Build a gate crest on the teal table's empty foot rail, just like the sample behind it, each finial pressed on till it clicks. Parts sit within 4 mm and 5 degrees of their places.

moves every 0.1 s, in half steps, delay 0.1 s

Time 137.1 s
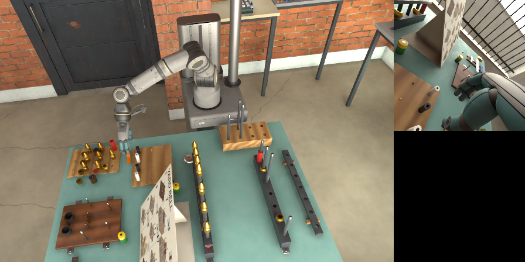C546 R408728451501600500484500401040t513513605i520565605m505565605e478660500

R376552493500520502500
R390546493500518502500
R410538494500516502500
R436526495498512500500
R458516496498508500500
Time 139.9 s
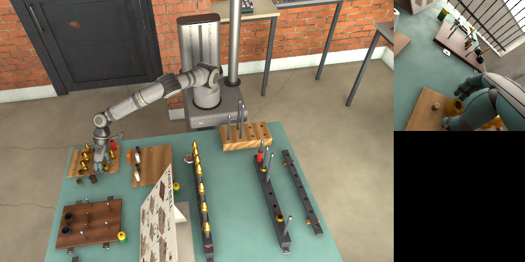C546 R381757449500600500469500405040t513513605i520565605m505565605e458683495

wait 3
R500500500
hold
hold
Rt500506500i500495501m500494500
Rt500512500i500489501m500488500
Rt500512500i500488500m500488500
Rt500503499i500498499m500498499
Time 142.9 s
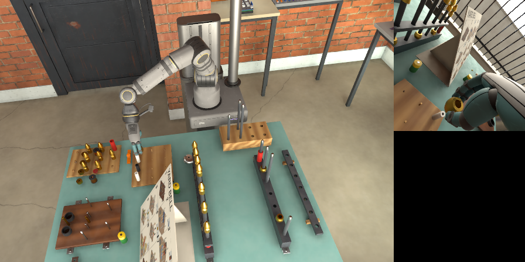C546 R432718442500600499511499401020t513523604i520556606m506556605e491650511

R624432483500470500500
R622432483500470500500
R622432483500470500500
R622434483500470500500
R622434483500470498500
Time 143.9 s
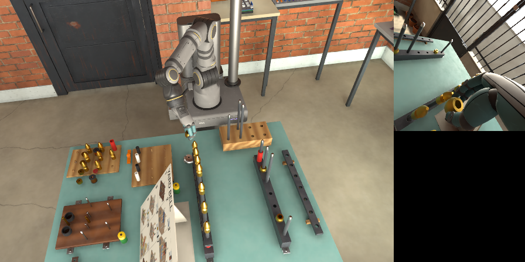C546 R483690436499600499551499414020t512522604i520556605m506555605e496643530

R612478475500472500500
R607506472500474500500
R599538467500474498500
R594566465500476498500
R588586460498476498500e543520449
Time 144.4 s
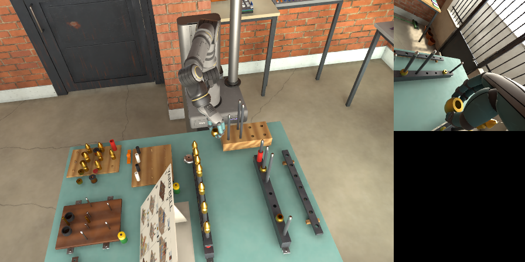C546 R506689430499600499567500426020t512522604i520555605m506555605e501645524

R585598457498478500500
R583600457498478500500
R584602459500478500500
R582602459500478500500t502511497i499496499m499496499
R584602459500478500500
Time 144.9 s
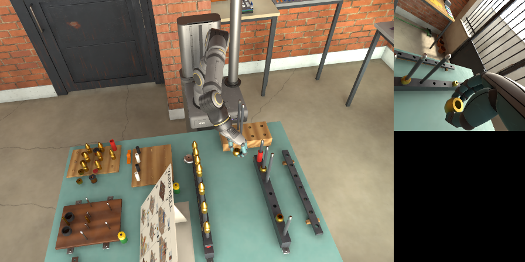C546 R524709422500600499578499438020t512522604i520556605m506555605e510651512

R585602457498478500500
R584602459498478500500
R582600459498480500500
R580598461498480500500
R574590464498480498500e530578444
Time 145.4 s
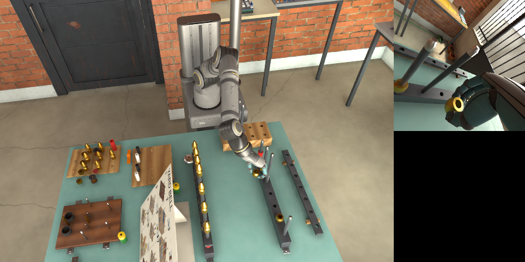C546 R542731413499600498587500451020t512523604i520556605m505555605e517664498

R565578469498482498500
R550560475500486498500
R535540483500492500500
R519522491500496500500
R509510495498498500500
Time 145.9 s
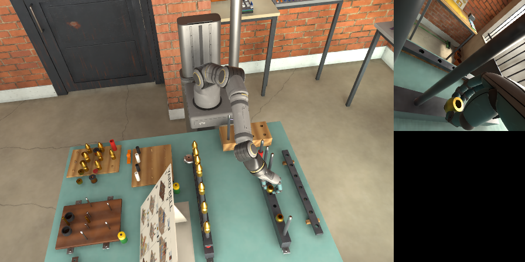C546 R554745407500600498592499460020t512523604i520557605m505555605e521676490

hold
hold
hold
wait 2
R496498499
hold
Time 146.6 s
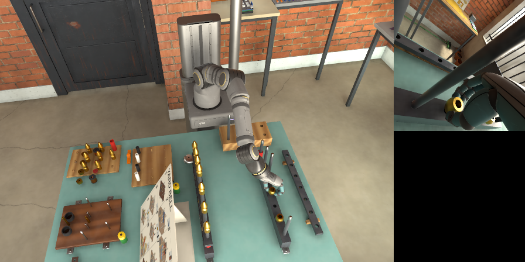C546 R555746407500600498592499461020t512523604i520557605m505555605e521677490

hold
R494500501503500496500
R492502501503500492500
R490506501
R494506501
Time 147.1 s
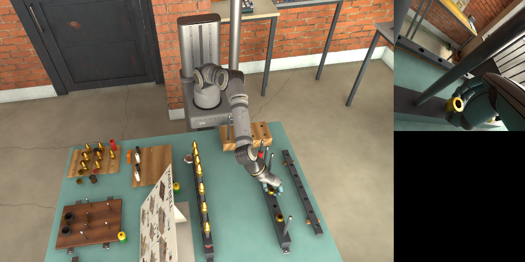C546 R554747407503600499592497461020t512523604i520557605m505555605e520677489

hold
R498502500t502509498i499494498m500495498
hold
hold
hold
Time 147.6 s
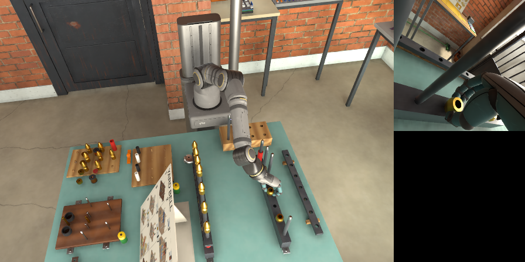C546 R554747407504600499592496461020t513523604i520556605m505555605e520677489

R502496500502500502500
R504494501
R504496501501500504500
R500502500
hold
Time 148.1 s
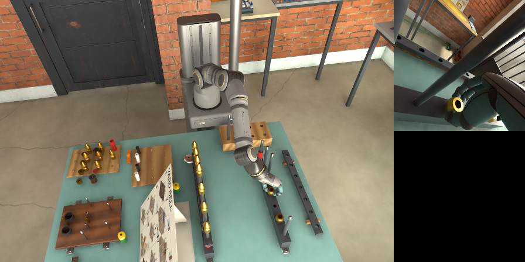C546 R554747407502600500592498461020t513523604i520556605m505555605e520678489

hold
hold
hold
Rt500505499i499497500m500498500
Rt499500500i500499500m500499500
Rt500499500i500501500m500501500
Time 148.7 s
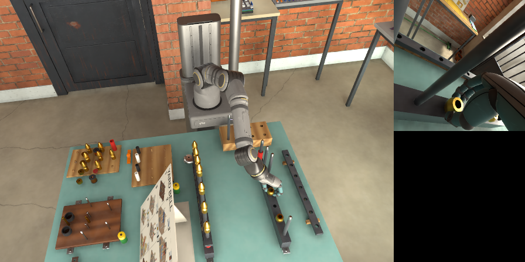C546 R554747407501600500592499461021t513522604i520557605m505555605e520678489

Rt500498500i500502500m500502500
Rt501498500i500503500m500503500
Rt500498500i500503500m500503500
Rt500496500i500503500m500505500
Ri500503500
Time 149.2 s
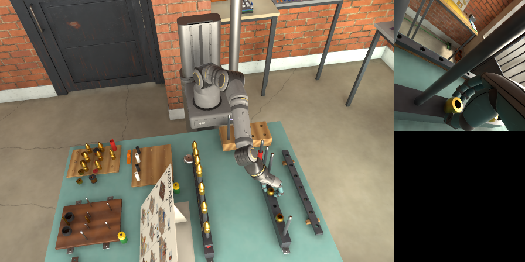C546 R554747407501600500592499461029t513519604i520560605m505559605e520678489

hold
hold
R500490500
R500476500
R498452502
R493430505500502498500
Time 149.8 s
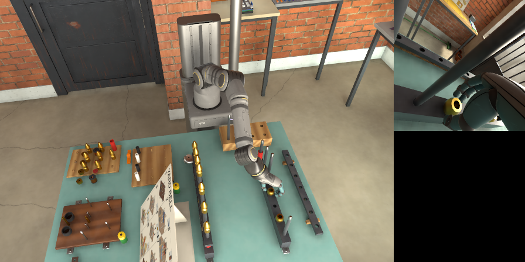C546 R554746407501600500592499461033t513516604i520562605m505562605e520677489

R480424513500506498500
R464438525503510496500
R444454543503516494500
R423464558505522493500
R405464572505526491500
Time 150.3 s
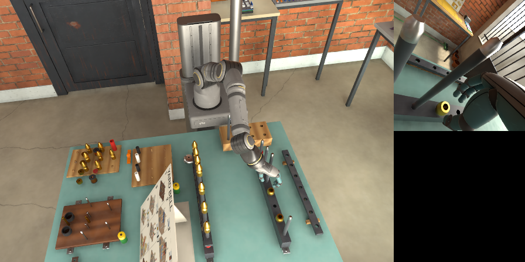C546 R548733411504600500589497455033t513516604i520562605m505562605e517664497

R394462580505530491500e458418581
R389462586506530489500e454424586
R387460585506532489500
R387462585506532489500
R385462585508532489500
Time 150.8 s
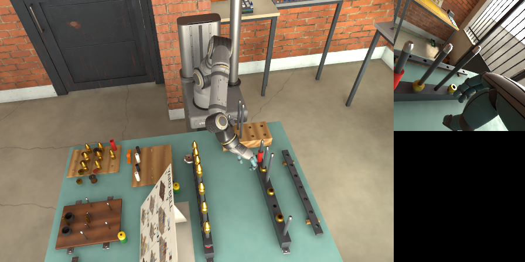C546 R527725428512599501577491437033t513516604i520562605m505562605e506649515

R385462585508532489500
R385460585508532489500
R385460585505532491500
R385462585505532491500
R385462585505532491500
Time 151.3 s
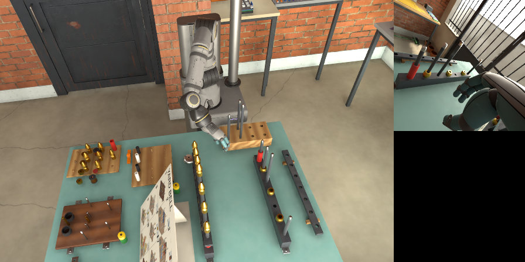C546 R504717446521598501559488420033t513516604i520562605m505562605e493642536

R386464583508532489500
R382470577508532489500
R378482566508532489500
R374496553508532489500
R367512540507534491500
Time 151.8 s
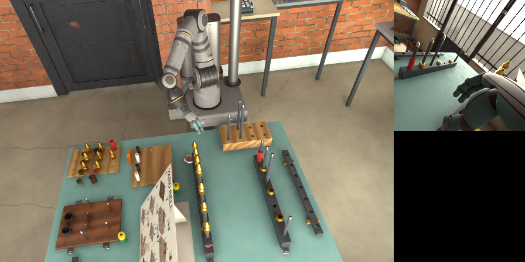C546 R480711463529596499538488409033t513516604i520562605m505562605e486643551

R364526532508534489500
R362534523506534489500
R360538519505532491500
R359538515505532493500
R359540515505532493500
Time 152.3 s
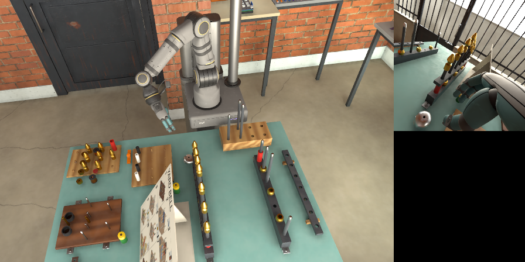C546 R452717469536593495515489402033t513516604i520562605m505562605e490644527

R358542517505532491500
R360544519506532489500
R362544519506532489500e403574426
R362544519506534489500e400576448
R362544519505534491500e397578468
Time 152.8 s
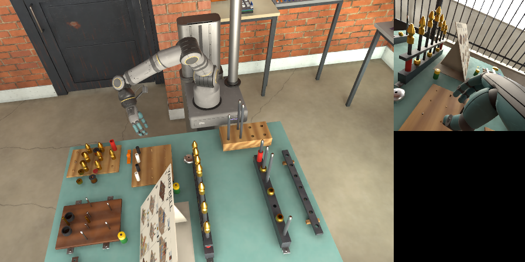C546 R423725473542590490491493401033t513516604i520562605m505562605e473658505

R362542519503534490500e399578488
R366540518503532490500
R374536517503530490500
R393532513505526493500
R416524511503520494500
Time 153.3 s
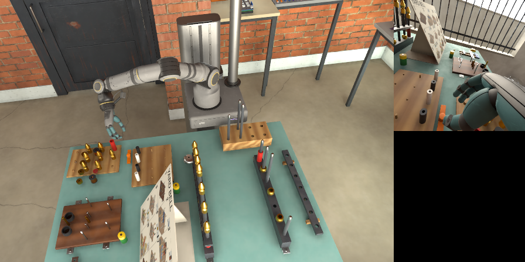C546 R395733477546587483469498405033t513516604i520562605m505562605e453675505

R443516504502516498500
R465508501
hold
R494500499500502500500
hold
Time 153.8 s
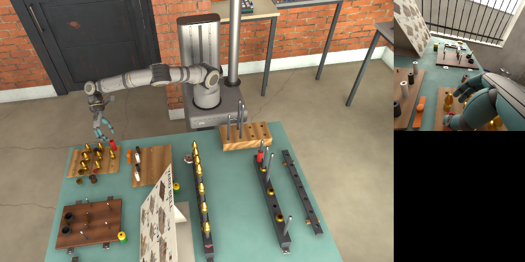C546 R385736478546587480461500408033t513516604i520562605m505562605e447680508

hold
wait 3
R504500499
hold
hold
hold
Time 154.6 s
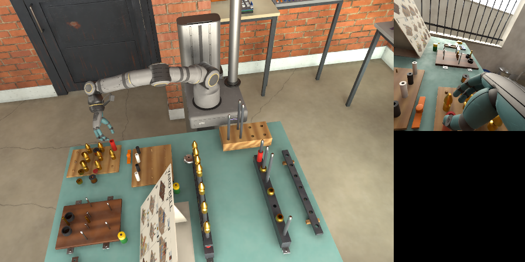C546 R385737478546586480461500408033t513516604i520562605m505562605e448679508

R500498498
hold
R500500498
R502510498
R502522498
R502544498
R500560498502500500500
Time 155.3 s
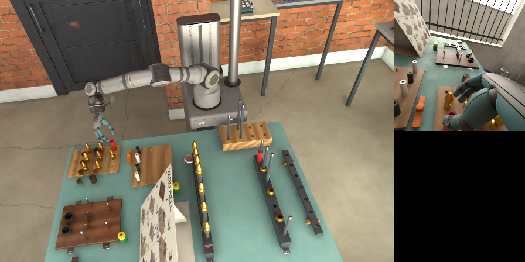C546 R386739478546586480461500408033t513516604i520562605m505562605e447680508

R500560498
R500546498e495524491
R502526498
hold
hold
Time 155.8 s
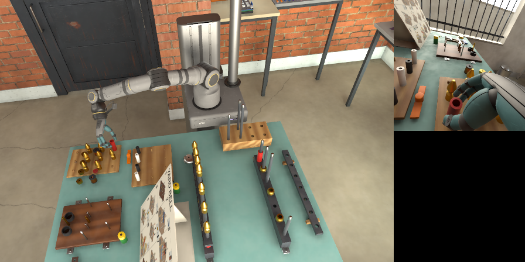C546 R386749477546587481461500408033t513516604i520562605m505562605e446685506

hold
Rt500504500i500497500m500497500
Rt500509500i500492500m500492500
Rt500513500i500488500m500488500
Rt500505500i500495500m500496500
Rt500504499i499499499m500499499
Rt500507497i499499499m500497498
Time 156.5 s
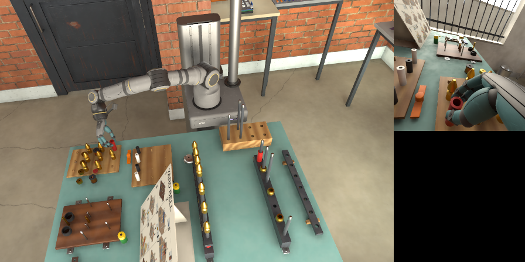C546 R386749477546587481461500408017t513525605i520553605m505555606e446685506

R500498498t501509497i499497499m500495498
R500490498
R500476500t500504499
R500454500
R502438500t499504499i500499500
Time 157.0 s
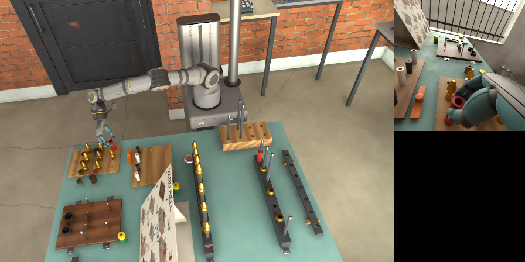C546 R385746477546587481461500408014t514527604i520553605m505554605e446683507

R502434498t499505499i500499500
R500442498
R500462498
R500480500
hold
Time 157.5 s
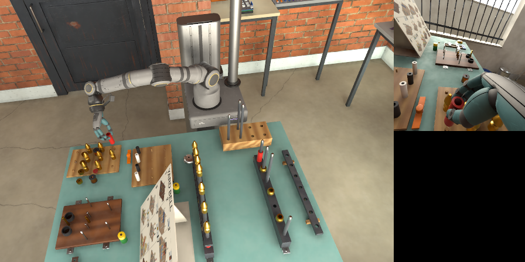C546 R385735477546587481461500408014t513526604i520553605m505554605e448679508

hold
hold
B499500500
B490500500
B475500500
B458500500
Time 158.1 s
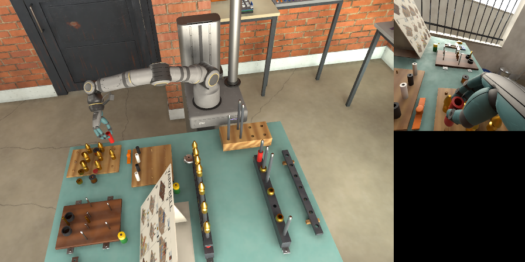C546 R385735479546587481461501408014t513526604i520553605m505554605e448679512

B449500500
B449500499
B458500499
B474500500
B490502499
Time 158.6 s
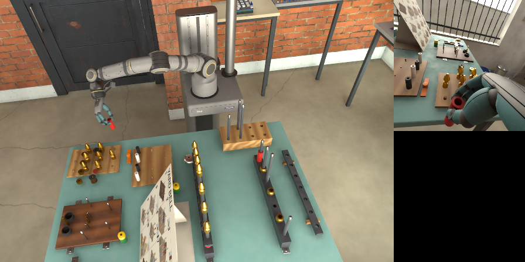C546 R382735503546587480461500408014t513526604i520553605m505554605e445679533

Ri500498500 B499507495
R503500494 B500515488
B497523481
B494532474
B493539468
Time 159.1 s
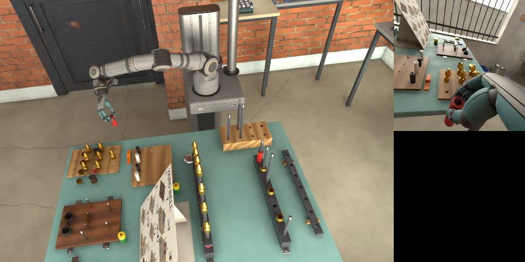C546 R385735508545587479457501410014t513526604i520552605m505554605e451679538

B493547462
B492553457
B491559452
B491564448
B491569444
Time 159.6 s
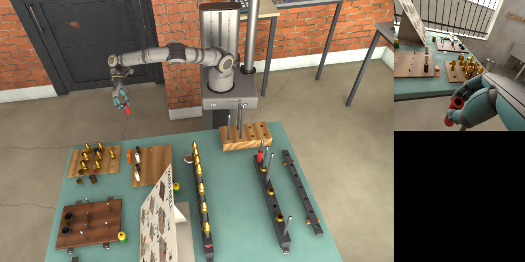C546 R401735531542587473445500417014t513526604i520552605m505554605e470679551

B490573441
B490575439
B490577438
B490578437
Rt499506499i500498499 B489578437
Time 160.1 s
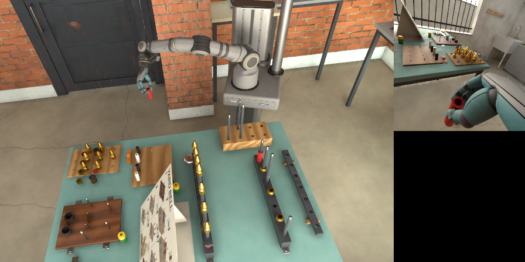C546 R428735558536587465429500430014t513526604i520552605m505554605e501679563

B490577437
B490575439
B490573441
B490569444
B491564448
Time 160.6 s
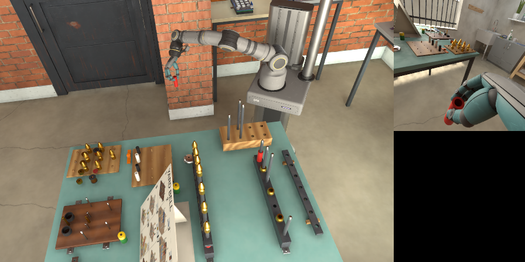C546 R461735579527587458416500446014t513526605i520551605m505554605e533679570

B492558452
B492552457
B493546463
B494539469
B495531475
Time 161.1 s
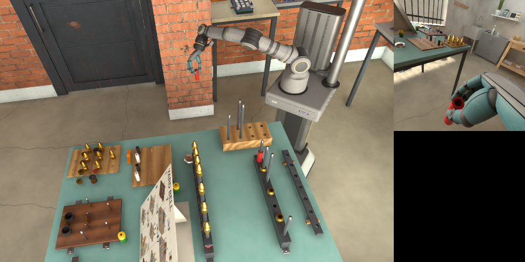C546 R488735590520587454409500459014t513526605i520551605m505554605e556679570

B496523481
B497515488
B499507494
B500505493
B502510484
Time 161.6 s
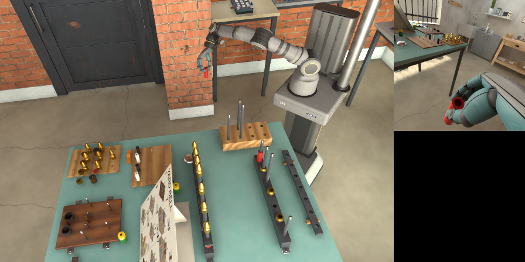C546 R497735593518587454407500464014t513526605i520551605m505554605e562679569

B504520471
B506530459
B507537448
B509543438
B511549429
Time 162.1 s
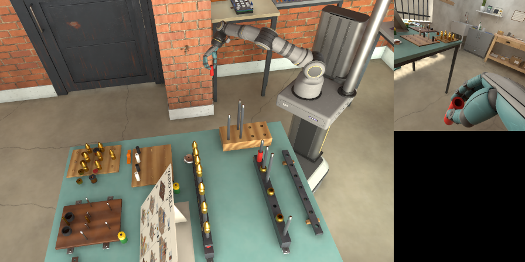C546 R508735599512587452403500476014t513526605i520551605m505554605e572679567

B512554422
B513557417
B514558415
B514559414
B514558415
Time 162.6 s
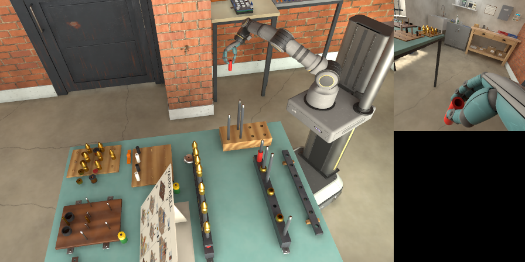C546 R537735608499587450400500503014t513526605i520551605m505554605e589679560

B513556418
B512553424
B510548430
B509542439
B507535449
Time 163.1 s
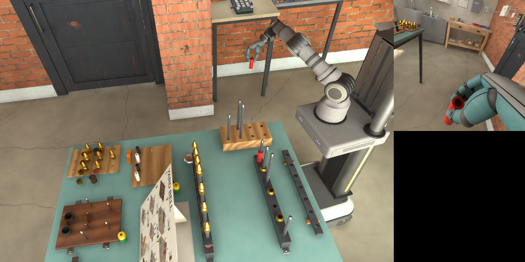C546 R565735609485587452404500530014t513526605i520551605m505554605e603679549

B505528460
B503519472
B502510485
hold
hold
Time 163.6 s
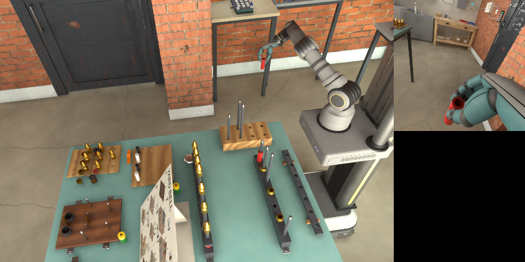C546 R577735607480587454408500540014t513526605i520551605m505554605e607679545

hold
Rt500507498i499498499m500496499
hold
hold
R499496490500498500500
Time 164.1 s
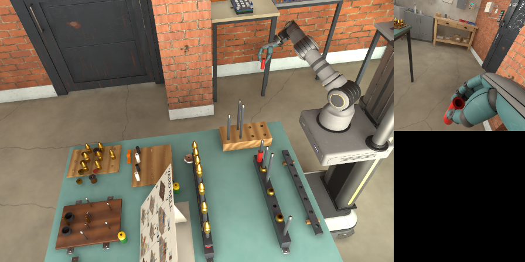C546 R577735608481587454408500539014t513527604i520551604m505554605e607679545

R497492479
R496484457500494500500
R493476434500490500500
R493466408500486500500
R491458390502484500500
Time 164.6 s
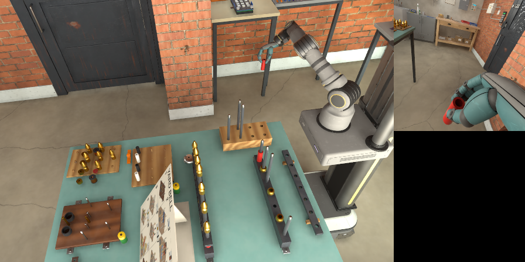C546 R576732600482587453407500536014t513527604i520552604m505555605e605672538

R489454375502482500500t501508498i500497500m500494499e493424404
R488452367500480500500t501509497i500496499m500494498e504424398
R489452363500480500500e518426398
R489450363500480500500t500510497i499495499m500493498e538426398
R488450365500478500500
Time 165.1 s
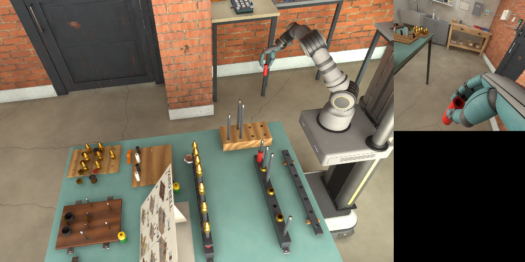C546 R574723575487587453403499524013t513527604i520551605m505554605e606655517

R488450367500478500500
R489454375500480500500
R492456384500482500500
R493460388498484498500
R492460384498482500500e703490524
